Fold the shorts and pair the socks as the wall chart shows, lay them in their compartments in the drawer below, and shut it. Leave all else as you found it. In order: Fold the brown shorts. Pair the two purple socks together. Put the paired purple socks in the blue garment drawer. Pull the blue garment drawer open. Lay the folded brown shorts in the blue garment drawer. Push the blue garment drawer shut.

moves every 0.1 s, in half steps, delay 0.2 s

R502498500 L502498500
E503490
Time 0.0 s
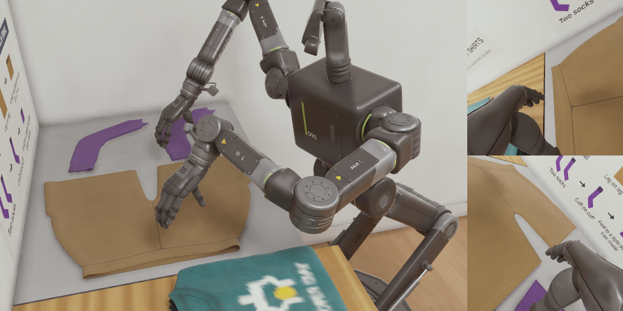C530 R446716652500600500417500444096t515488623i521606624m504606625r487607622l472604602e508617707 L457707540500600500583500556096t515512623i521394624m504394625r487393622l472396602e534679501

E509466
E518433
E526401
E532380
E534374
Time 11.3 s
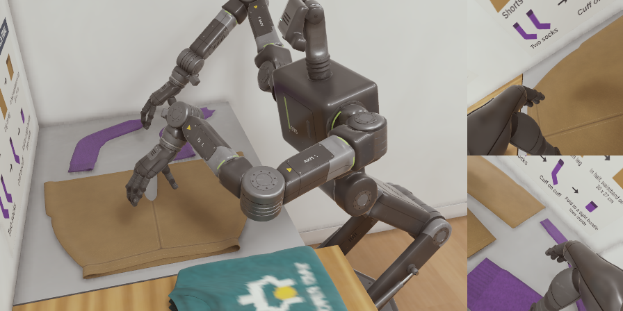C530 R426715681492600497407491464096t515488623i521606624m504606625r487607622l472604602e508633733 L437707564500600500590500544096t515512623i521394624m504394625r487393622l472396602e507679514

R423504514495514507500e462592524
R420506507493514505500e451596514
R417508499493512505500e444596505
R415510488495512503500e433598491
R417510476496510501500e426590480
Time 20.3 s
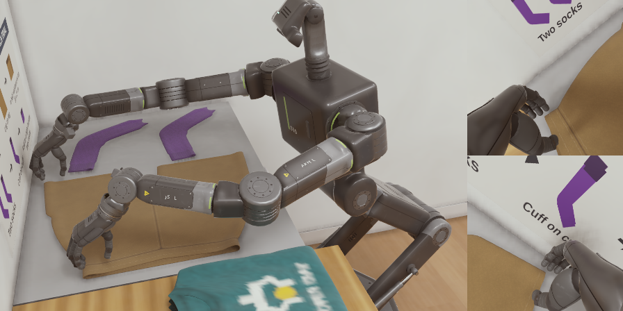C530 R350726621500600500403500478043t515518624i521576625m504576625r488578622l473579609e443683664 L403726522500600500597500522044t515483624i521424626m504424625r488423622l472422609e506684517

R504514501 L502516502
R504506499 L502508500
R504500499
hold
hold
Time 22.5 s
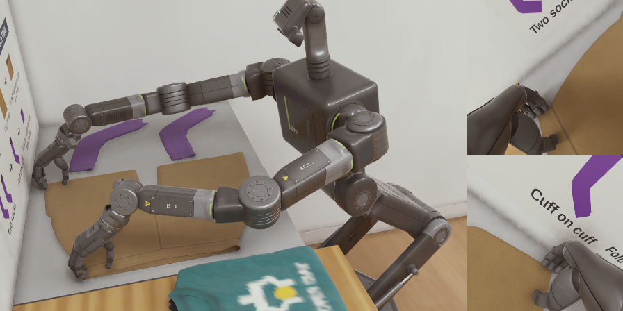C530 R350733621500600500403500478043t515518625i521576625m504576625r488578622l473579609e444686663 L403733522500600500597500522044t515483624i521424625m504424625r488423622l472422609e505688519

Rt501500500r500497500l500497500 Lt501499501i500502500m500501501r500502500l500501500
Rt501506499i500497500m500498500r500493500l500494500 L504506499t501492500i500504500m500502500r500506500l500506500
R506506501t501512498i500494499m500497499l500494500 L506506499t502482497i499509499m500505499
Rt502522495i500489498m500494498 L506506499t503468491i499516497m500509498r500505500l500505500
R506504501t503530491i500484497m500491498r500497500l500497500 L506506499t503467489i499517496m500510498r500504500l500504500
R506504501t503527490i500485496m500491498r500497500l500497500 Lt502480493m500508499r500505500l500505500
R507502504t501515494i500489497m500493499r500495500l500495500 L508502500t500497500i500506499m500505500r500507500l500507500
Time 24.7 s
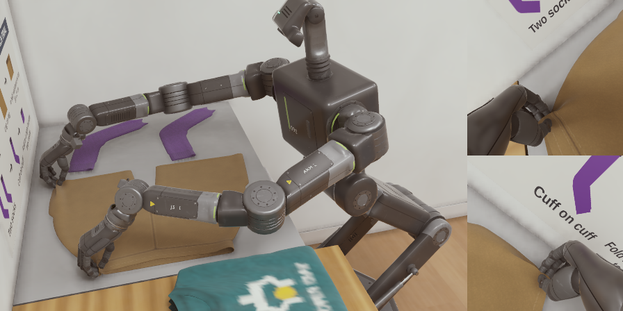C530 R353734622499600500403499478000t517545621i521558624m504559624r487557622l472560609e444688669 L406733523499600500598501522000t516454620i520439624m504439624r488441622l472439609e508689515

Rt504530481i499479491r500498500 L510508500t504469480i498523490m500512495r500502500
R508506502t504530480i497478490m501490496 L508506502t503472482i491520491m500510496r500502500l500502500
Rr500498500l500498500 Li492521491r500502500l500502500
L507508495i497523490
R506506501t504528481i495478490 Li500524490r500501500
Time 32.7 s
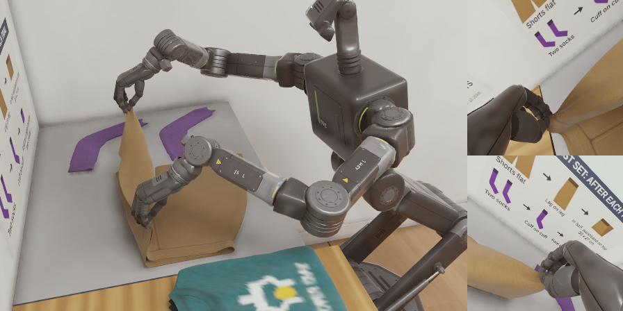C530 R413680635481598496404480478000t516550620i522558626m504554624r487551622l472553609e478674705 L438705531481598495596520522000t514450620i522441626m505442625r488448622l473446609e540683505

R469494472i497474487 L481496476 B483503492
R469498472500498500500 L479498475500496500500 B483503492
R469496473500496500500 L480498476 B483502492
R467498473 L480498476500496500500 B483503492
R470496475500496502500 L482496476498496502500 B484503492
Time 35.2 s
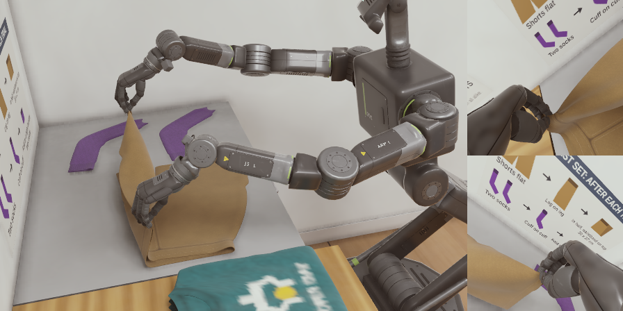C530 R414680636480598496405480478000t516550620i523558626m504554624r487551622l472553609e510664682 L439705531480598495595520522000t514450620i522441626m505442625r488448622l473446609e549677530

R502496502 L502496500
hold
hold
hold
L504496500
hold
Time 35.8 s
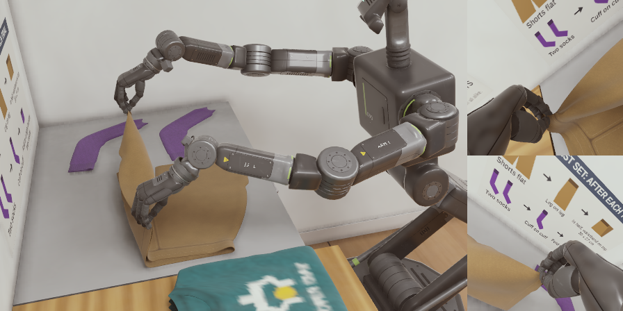C530 R413680635480598496405480478000t516550620i523558626m504554624r487551622l472553609e510664681 L439705531480598495595520522000t514450620i522441626m505442625r488448622l473446609e549677530

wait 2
R516498504500500504500 L510498502500500504500
R530500506498500508500 L518498504498500508500
R540504511498500510500 L522498504498500510500
R544506511498500510500 L524498504498500510500
R544508511496500510500 L524500504498500510500
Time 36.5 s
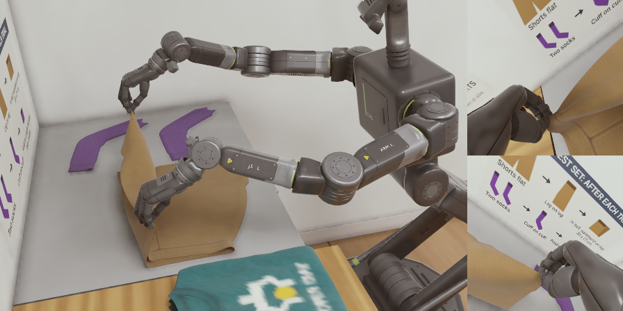C530 R418680636476597495406475478000t516550620i523558626m504554624r487551622l472553609e510669691 L441705532476597494594525522000t514450620i522441626m505442625r488448622l473446609e553680526

R546508511496500510500 L526502504498500512500
R550510511496500512500 L528500506498500512500
R552512511498500514500 L530500506496500514500
R554514513498500514500 L530500506496500514500
R556516513496500514500e523524554 L532504506498500514500
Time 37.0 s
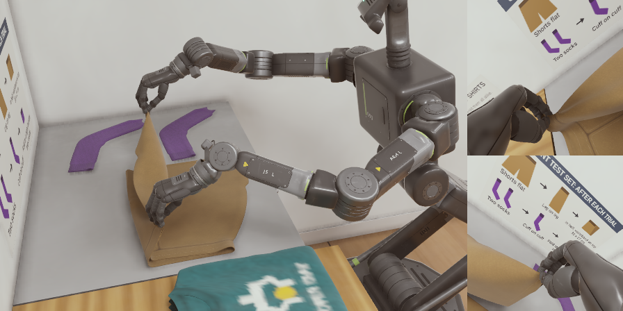C530 R430683639465593492409464479000t516550620i523558626m504554624r487551622l472553609e514679706 L447706533465593492591536521000t514450620i522441626m505442625r488448622l473446609e560686517

R556518513496500514500 L532504506498500516500
R556522513496500514500 L532504506496500516500
R554522513496500516500 L532504506496500516500e530518478
R554522513496500516500 L532504506496500516500
R554524513496500514500 L532506506498502514500
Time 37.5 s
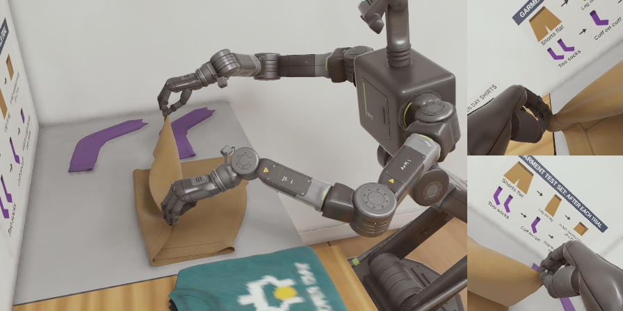C530 R444689642452587489415450481000t516550620i523558626m504554624r487551622l472553609e521686720 L455707535452587489585549520000t514450620i522441626m505442625r488448622l473446609e569692511

R552524511498500512500 L530504506498502514500
R552528511498500512500 L530508506498500512500
R550530511498500512500 L530512506498500512500
R546532511498500510500 L528514506498500512500
R544534511498498510500e530514526 L528512504496500512500
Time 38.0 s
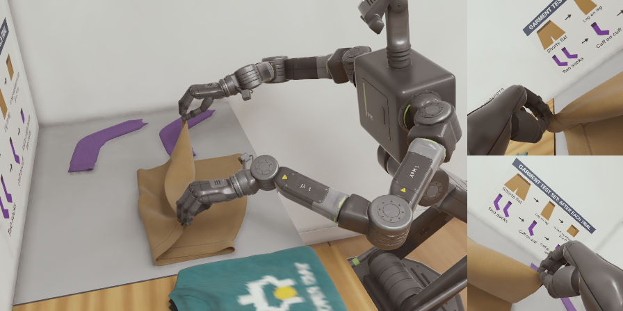C530 R457696645441580487422440483000t516550620i523558626m504554624r487551622l472553609e529693729 L462709536441580487578560518000t514450620i522441626m505442625r488448622l473446609e577698507

R542534509498498510500e530514526 L526512504498500510500
R542532509498500510500e526516520 L526514504498500510500
R538532508498500510500 L524516504498500510500
R534532506498500510500 L522516504498500510500
R530528506498500508500 L520512504498500508500
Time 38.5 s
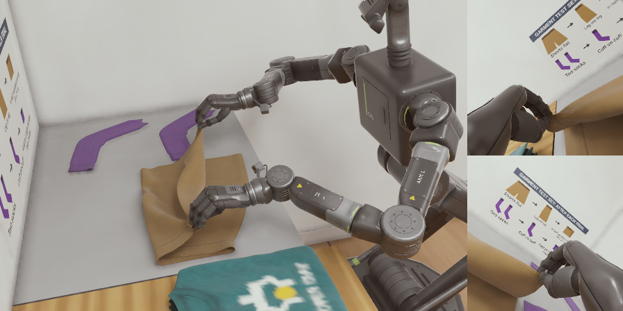C530 R467705648434573485428432484000t516550620i523558626m504554624r487551622l472553609e537697736 L468713538434574485572568516000t514450620i522441626m505442625r488448622l473446609e584704505

R530528504498500508500 L518512504498498508500
R526526504498500506500 L516510504498498508500
R522522504500500506500 L514510504498500506500
R514512504500500504500 L510504500
L506500500
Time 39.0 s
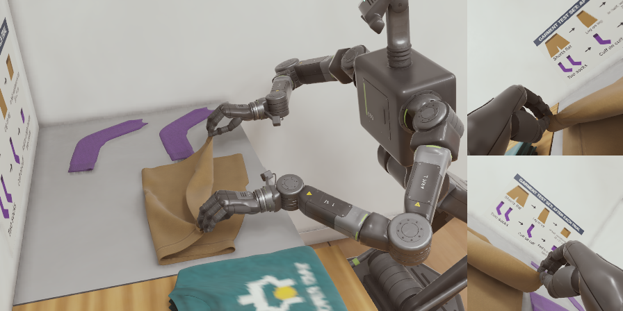C530 R474712649429569484433427485000t516550620i523558626m504554624r487551622l472553609e542701738 L472717539429569484567573515000t514449620i522441626m505442625r488448622l473446609e589709506

hold
hold
hold
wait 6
R508502502500500502500 L504500500500500502500
R514506502498500504500 L506502500500500504500
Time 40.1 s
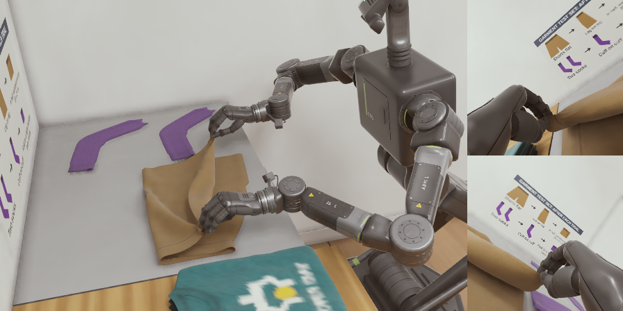C530 R475713649429568484433427485000t516550620i523558626m504554624r487551622l472553609e542702739 L473717539429568484567573515000t514449620i522441626m505442625r488448622l473446609e589709505

R520510504498500506500 L510504500
R522510504498500508500 L510504500500500504500
R524512504498500508500 L510506502e508502498
R524514504498500508500 L512508502498500504500e508502498
R526514506498500508500 L512506502498500506500
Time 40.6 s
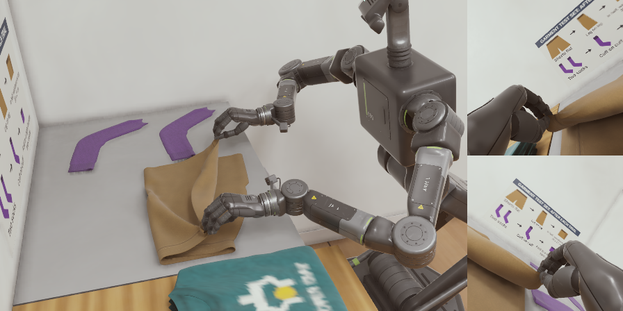C530 R478715650426565483437424486000t516550620i523558626m504554624r487551622l472553609e545703740 L474718539427567484565575515000t514449620i522441626m505442625r488448622l473446609e591710506

R528514506500500508500 L512508502
R528512506500500508500 L512506502500500504500
R526514506498502508500e510504504 L512506502500500504500
R524512506498502508500e508504504 L510506502500500504500
R522512504498500506500 L510506500498500504500
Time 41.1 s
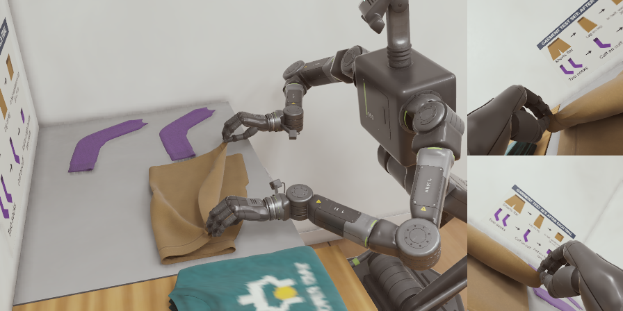C530 R485720651421558482443419487000t516550620i523558626m504554624r487551622l472553609e550706742 L477721540425563483562577514000t514449620i522441626m505442625r488448622l473446609e594712505

R520510502498500504500 L508504500498500504500
R516506502498500506500 L508502500
R510502502
R504500502
L502498500
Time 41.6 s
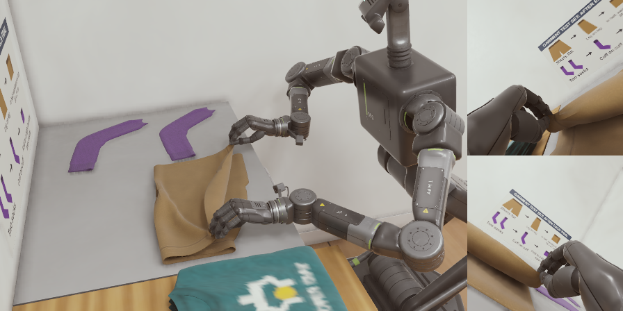C530 R489722652418554481447416488000t516550620i523558626m504554624r487551622l472553609e552707742 L479722540423562483560579514000t514449620i522441626m505442625r488448622l473446609e596714506

hold
hold
hold
hold
R502498502
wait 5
Rt505528482i497476489m501491496 Lt506473483i497524489m500513494
R504498500t502512493i497486494m501496498r500503500l500503500 L504498502t503489494i498515494m500508497r500497500l499497500
Rt500493502i499496498m500502500r500506500l500506500 Lt501508502i498505498m500502499r500494500l500494500
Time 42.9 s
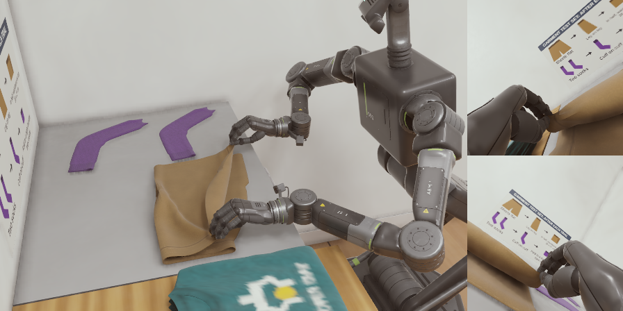C530 R489723652418554481447416488000t515550620i522558626m504554624r487551622l472553609e552707743 L479722540423562483560579514000t514450620i523441626m504442625r488448622l473446609e596714506

R504498500502500500500t500485504i500500499m500504501r500507500l500506500 L504498502500500502500t501515505i498500500m500499500r500493500l500493500
R506498502t500481505i500503500m500508502r500507500l500507500 L504498502t501518505i498498500m500497500r500493500l500494500
Rt500484503i499502500r500504500l500504500 L506498502t501515503m500497500r500496500l500497500
R504498500t500492501i500505501m500505501r500505500l500505500 Lt500508501i500496500m500496500r500496500l500496500
R504498500t500499500i500502500m500501500r500503500 L504498500t500501500i500499500m500499500r500499500l500499500
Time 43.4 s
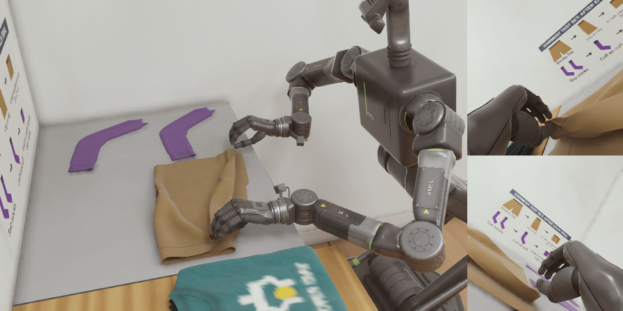C530 R490723653418554482447416488013t515532625i521560625m504561625r487560622l472562609e552707743 L479722540423561483559579514013t515468625i521440626m504439625r488439622l472438609e596714506

R506498500t500499500i500504500m500503500r500504500l500505500 L504498500t500501499i500496500m500497500r500496500l500496500
R506498500i500502500m500502500l500503500 L506498502t500500499i500498500r500498500l500498500
Rt500497500i500504500m500504500r500504500l500504500 Lt500503500i500495500m500496500r500495500l500495500
R504496500t500499500i500502500m500501500r500502500l500501500 L504496500t500502500i500498500m500498500r500498500l500498500
R506496500t500496500i500504500m500504500r500504500l500504500 L504496500t500504500i500496500m500496500r500496500l500495500
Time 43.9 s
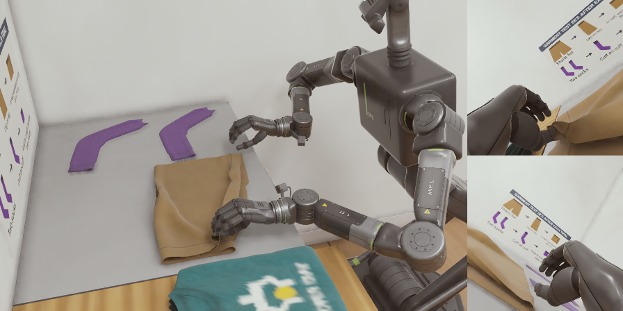C530 R491723653418554482447416488021t515529625i521564625m504565626r487565622l472567609e553707743 L480722540423561483559579514020t515471624i521436626m504436625r488435622l473433609e597714506

R506496502t500498500i500502500m500502500r500501500l500501500 L506496502t500502500i500498500m500498500r500498500l500498500
R506496502t500495500i500505500m500505500r500505500l500505500 L506496502t500505500i500496500m500495500r500495500l500495500
R506494502500500498500t500499500i500501500m500501500r500501500l500501500 L506494500t500502500i500498500m500498500r500498500l500498500
R506492502500500496500t500496500i500503500m500503500r500504500l500504500 L506492500502498498500t500504500i500497500m500497500r500497500l500497500
R504490500502500494500t500498500i500501500r500501500l500501500 L508492502502498494500t500502500
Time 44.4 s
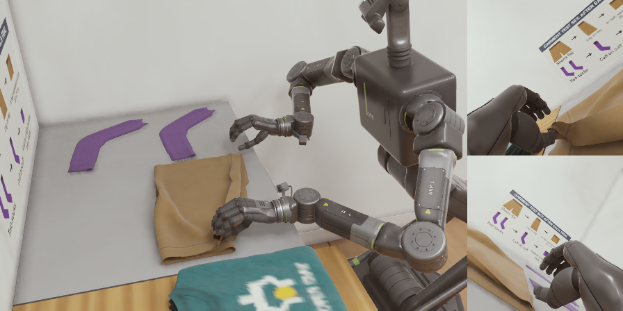C530 R492722653419555482446417488030t515524625i521570625m504570626r487570622l472572609e553707743 L481722540423561483560579514031t515476624i521431626m504430625r488430622l472427609e597714505

R506488500502500494500t500497500i500503500m500503500r500503500l500503500 L508488502500500494500t500503500i500497500m500497500r500498500l500498500
R506486502502500494500i500501500m500501500r500501500l500501500 L506488500500500494500r500498500l500498500
R506484502502500494500t500498500i500502500m500502500r500502500l500502500 L508484500502500496500i500498500m500498500r500498500l500498500
R506484502500500494500 L508482500502500496500t500502500i500498500m500498500r500498500l500498500
R504486502500500496500t500498500i500502500m500502500r500502500l500502500 L508482500500500494500
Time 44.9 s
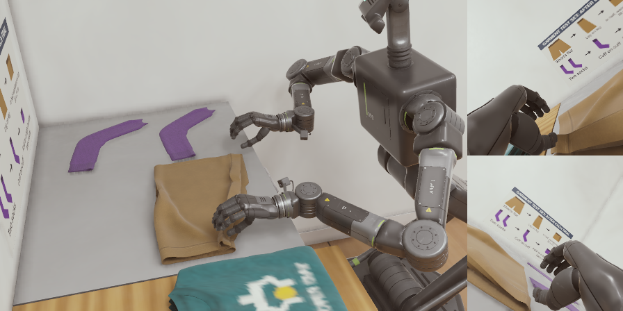C530 R493719653422560483442420486036t515522625i521572625m504572626r487573622l472574609e552705744 L483719541426565483563576515037t515479624i521427626m504427625r488427622l472425609e597711504

R504488500500500496500 L508480502
L506486502500500498500
R502496500 L504494500
hold
hold
